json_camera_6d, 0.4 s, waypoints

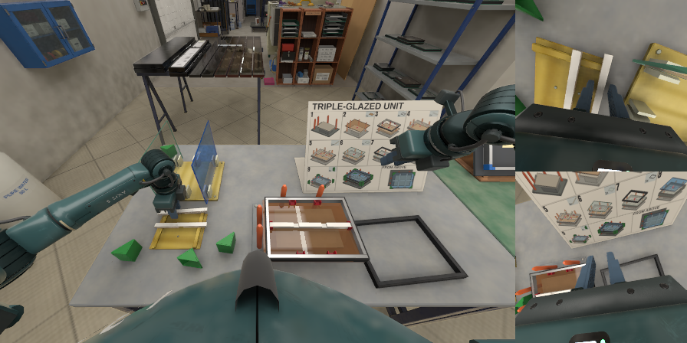R 327 -26 451, -1 23 97, 100 0 1, 22. L -271 129 612, -11 71 70, -8 -71 70, 27. Base. Head 0 45. Camera 549, 0 -71 -71
{"right": {"position": [0.327, -0.026, 0.451], "rotation": [-0.002, -0.973, 0.230, 1.000, 0.000, 0.011], "gripper": 0.022}, "left": {"position": [-0.271, 0.129, 0.612], "rotation": [-0.991, -0.022, -0.129, -0.076, -0.707, 0.703], "gripper": 0.027}, "base": [0.000, 0.000, 0.000], "head": [-0.002, 0.784]}

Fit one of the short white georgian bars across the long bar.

{"right": {"position": [0.327, -0.026, 0.451], "rotation": [-0.002, -0.973, 0.230, 1.000, 0.000, 0.011], "gripper": 0.022}, "left": {"position": [-0.271, 0.129, 0.612], "rotation": [-0.991, -0.022, -0.130, -0.076, -0.707, 0.703], "gripper": 0.009}, "base": [0.000, 0.000, 0.000], "head": [-0.001, 0.783]}
